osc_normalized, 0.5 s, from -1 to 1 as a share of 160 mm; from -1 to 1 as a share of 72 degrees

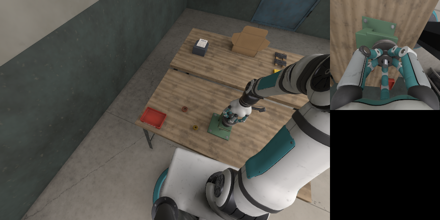R 468 -35 221, 0 0 -100, -66 75 0, 30, tips 0 -23 147, 22 -6 147, 13 19 147, -14 18 146, -21 -7 147. Camera 4 208 923, 47 16 -87, 33 -94 0

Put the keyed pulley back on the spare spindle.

[-0.004, 0.009, 0.232, -0.001, 0.001, 0.007, 0.52, 0.000, -0.059, 0.003, 0.061, -0.021, 0.005, 0.042, 0.055, 0.007, -0.038, 0.050, 0.008, -0.067, -0.021, 0.007]
